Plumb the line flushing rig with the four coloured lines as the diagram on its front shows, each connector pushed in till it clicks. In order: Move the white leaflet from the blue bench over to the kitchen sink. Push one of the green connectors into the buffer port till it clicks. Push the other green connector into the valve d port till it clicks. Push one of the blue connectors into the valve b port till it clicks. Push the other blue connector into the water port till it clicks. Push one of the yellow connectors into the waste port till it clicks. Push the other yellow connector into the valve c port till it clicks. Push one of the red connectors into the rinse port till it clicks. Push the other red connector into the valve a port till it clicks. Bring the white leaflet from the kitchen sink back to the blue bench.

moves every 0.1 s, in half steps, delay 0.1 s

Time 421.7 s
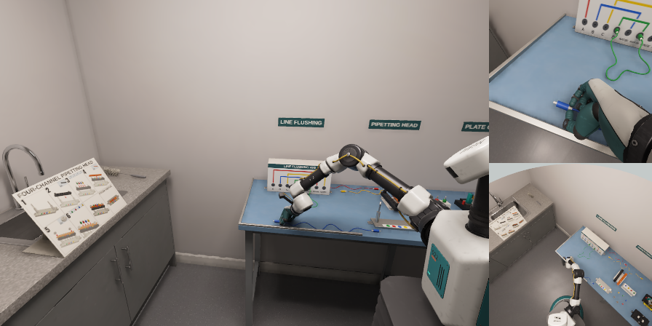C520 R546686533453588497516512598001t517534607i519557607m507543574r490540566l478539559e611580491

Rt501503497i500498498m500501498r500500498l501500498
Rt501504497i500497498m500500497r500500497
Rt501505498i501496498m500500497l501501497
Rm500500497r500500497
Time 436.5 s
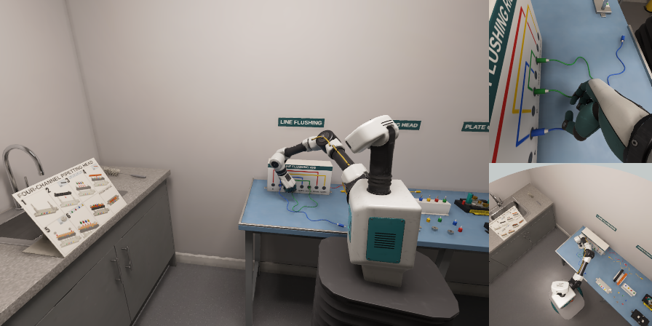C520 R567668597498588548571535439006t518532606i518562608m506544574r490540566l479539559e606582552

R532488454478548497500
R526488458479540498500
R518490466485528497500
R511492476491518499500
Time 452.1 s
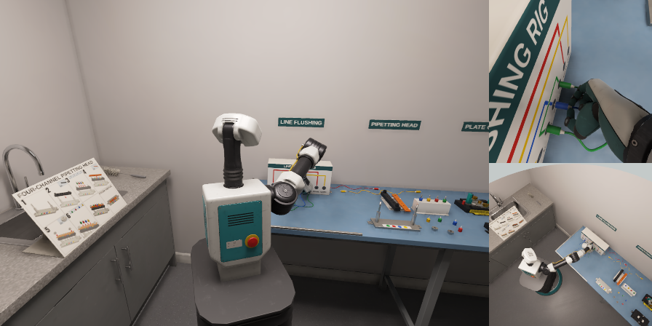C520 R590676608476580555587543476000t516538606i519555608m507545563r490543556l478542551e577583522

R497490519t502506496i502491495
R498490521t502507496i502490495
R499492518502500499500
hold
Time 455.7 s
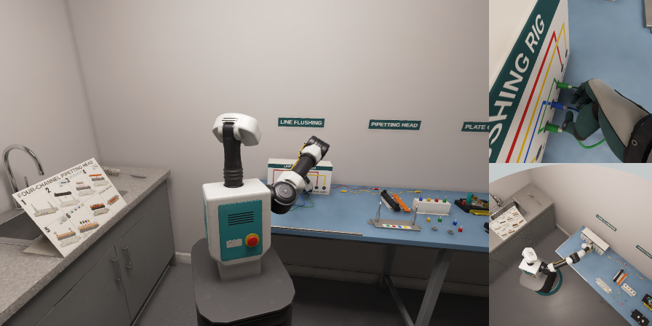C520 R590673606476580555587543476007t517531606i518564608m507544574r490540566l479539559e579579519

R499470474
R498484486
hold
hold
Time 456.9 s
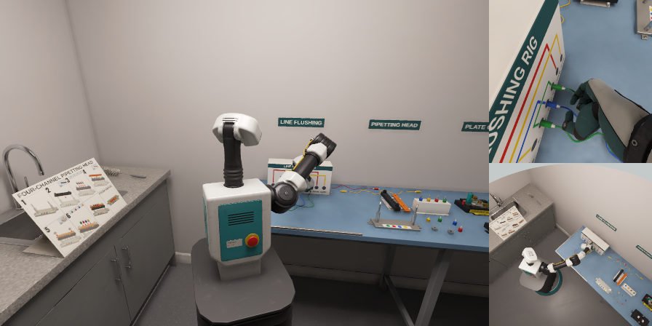C520 R589667602474580554588543478006t517532606i518562608m507544574r490540566l479539559e583576514

R454480496497466503500
R443472495497454503500
R437468496499448503500
R432466496500444500500
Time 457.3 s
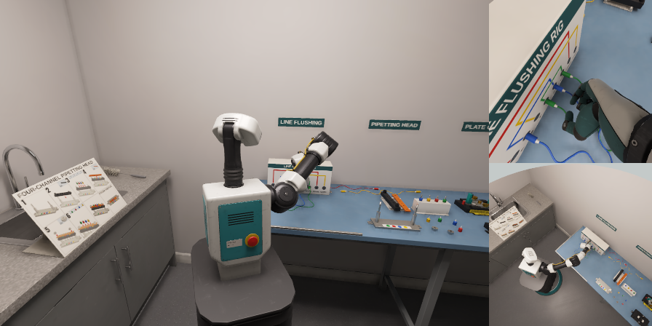C520 R579663601460580544590544501006t517532606i518562608m507544574r490540566l479539559e584574512

R431464494502444499500
R432462491504444498500
R434460490506444499500
R437460487510446498500
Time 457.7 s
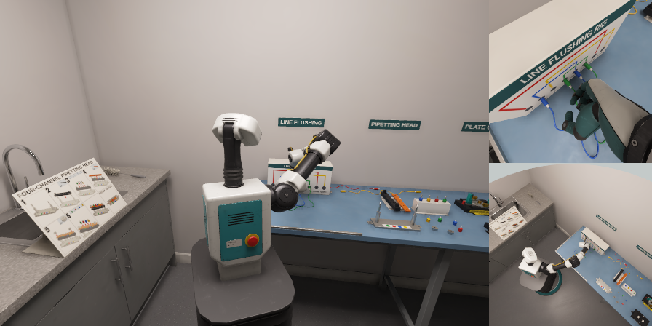C520 R562656600445580524581543541006t517532606i518562608m507544574r490540566l479539559e585570508

R439458486511446495500
R441458485513446494500
R443458486515448493500
R450462486515454493500
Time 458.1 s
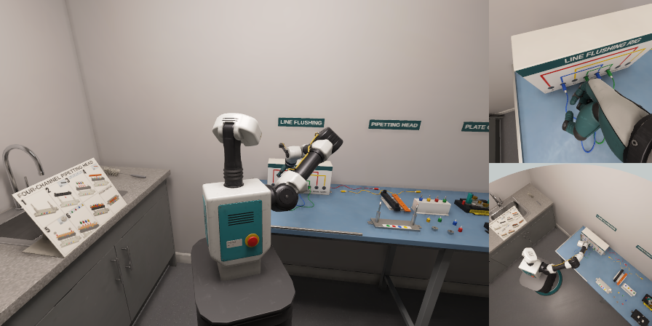C520 R552648597442581511563536568006t517532606i518562608m507544574r490540566l479539559e586568506

R458468486513460494500
R471476489509472496500
R481484491505482498500
R489490494504492498500
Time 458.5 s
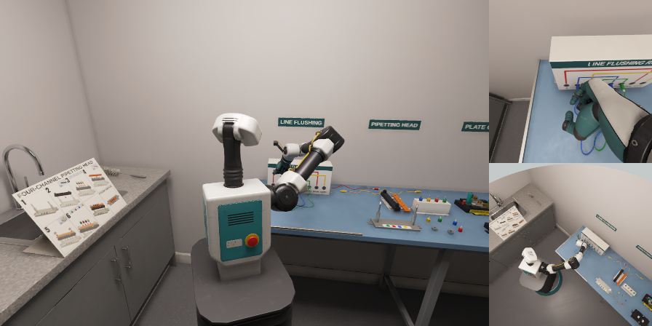C520 R544643595444583503545528585006t517532606i518562608m507544574r490540566l479539559e587566504

R496494495
hold
hold
hold
B500499501
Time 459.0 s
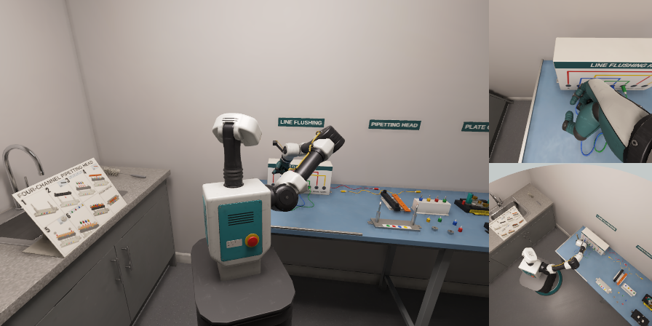C520 R543643595445583502544527586006t517532606i518562608m507544574r490540566l479539559e587566503

B498497502
B496494503
B494491504
B492489505
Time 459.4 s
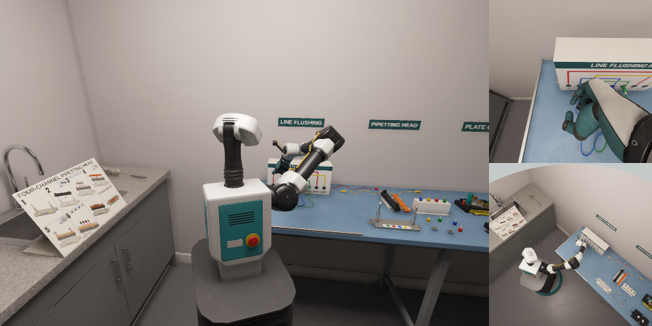C520 R544643595445583502543527586006t517532606i518562608m507544574r490540566l479539559e588566503

B491487507
B489485508
B488482509
B486480510
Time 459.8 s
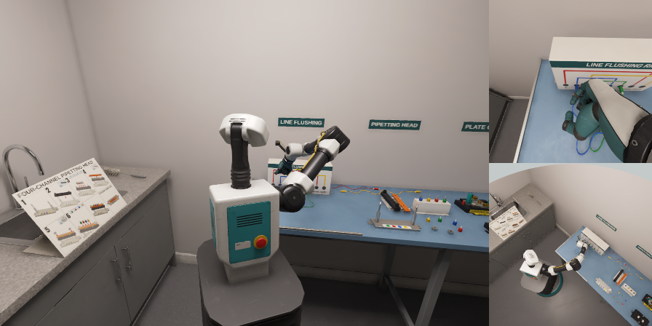C520 R547643593445583501542527587006t517532606i518562608m507544574r490540566l479539559e593566503

B485478511
B483476512
B481474513
B480472514
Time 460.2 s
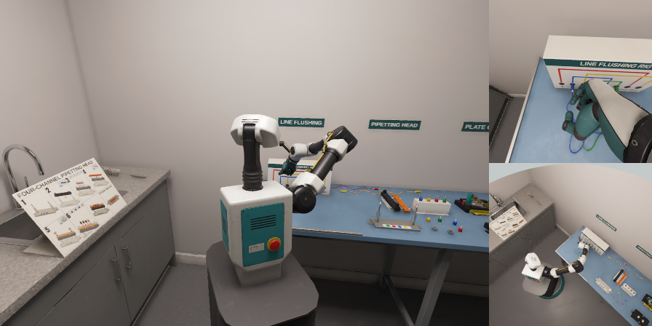C520 R552643591445583499539527588006t517532606i518562608m507544574r490540566l479539559e601566503

B479470515
B478468516
B478468517
B476466518
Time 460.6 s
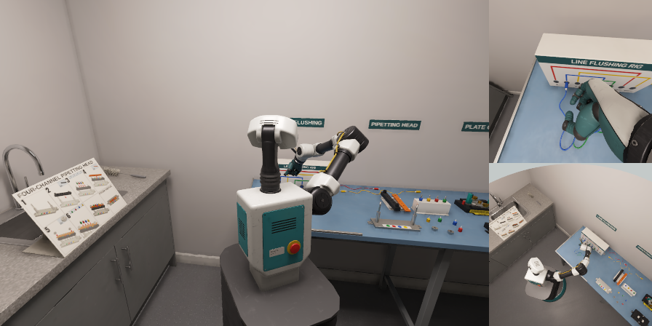C520 R560643589445583497535527590006t517532606i518562608m507544574r490540566l479539559e612566502

B475464518
B474462519
B474461519
B473461520
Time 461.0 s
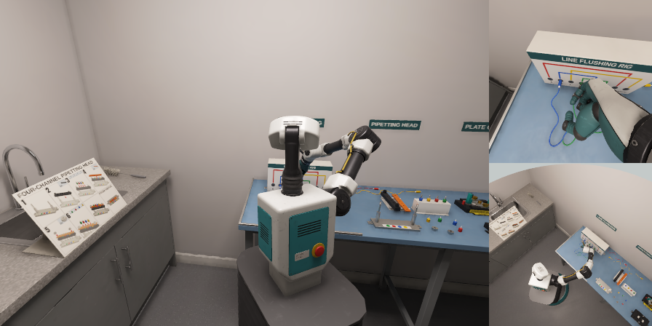C520 R570643586445583493529527592006t517532606i518562608m507544574r490540566l479539559e630566503

B472461520
B472460521
B471458521
B472459521
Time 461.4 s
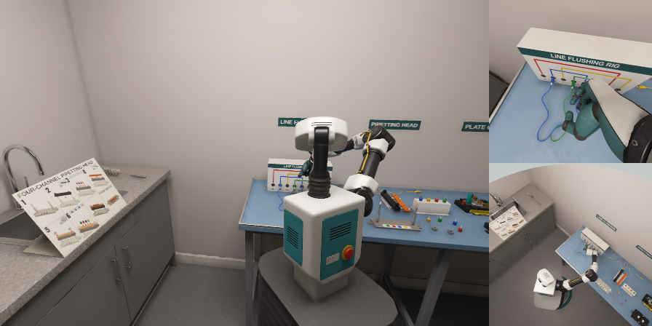C520 R579643584445583491525527593006t517532606i518562608m507544574r490540566l479539559e641566504

B471458521
B471458521
B471458521
B472458521
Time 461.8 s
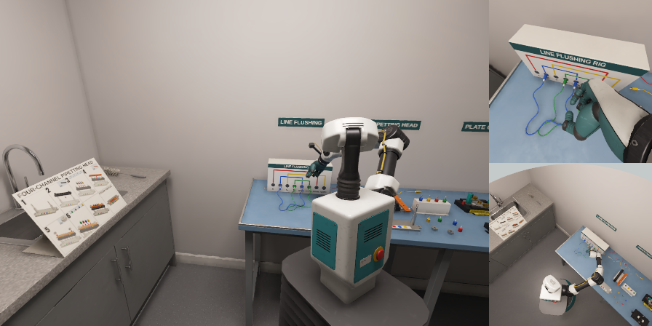C520 R591643582446583487518527595006t517532606i518562608m507544574r490540566l479539559e660566507

B471458521
B472459521
B472460520
B473461520
